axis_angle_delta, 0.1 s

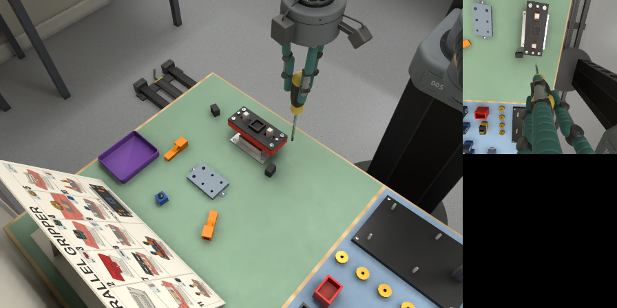R 366 -213 251, 1 0 -100, -65 -76 0, 31. Base. Camera 840 80 809, -40 -41 -82, -69 72 -3

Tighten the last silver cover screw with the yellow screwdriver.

position: -0.1 -0.8 0.0; rotation: -0.08 -0.07 -0.99 0.2; gripper: 2.2
base: 0.0 0.0 0.0
